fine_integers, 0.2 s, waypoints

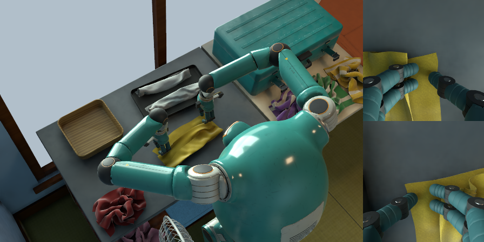R 426 -52 797, -2 0 -100, -100 2 2, 15, tips 0 -16 145, 12 16 146, -12 15 147. L 392 192 797, -2 0 -100, 99 12 -2, 13, tips 0 15 145, 12 -14 146, -12 -14 147. Base. Camera -393 620 2466, 43 -29 -85, -53 -85 2
42582,-5169,79716,21958,-22300,-250,1485,0,-1632,14522,1151,1593,14641,-1151,1534,14679,39193,19190,79696,-20728,-23444,207,1252,0,1522,14529,1152,-1449,14640,-1151,-1433,14661,0,0,0

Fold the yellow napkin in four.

42404,-5237,79511,21913,-22236,-332,719,0,-1232,14522,1151,1195,14642,-1151,1072,14684,39111,19242,79485,-20694,-23413,268,372,0,1022,14529,1152,-949,14640,-1151,-967,14682,-11,-5,0
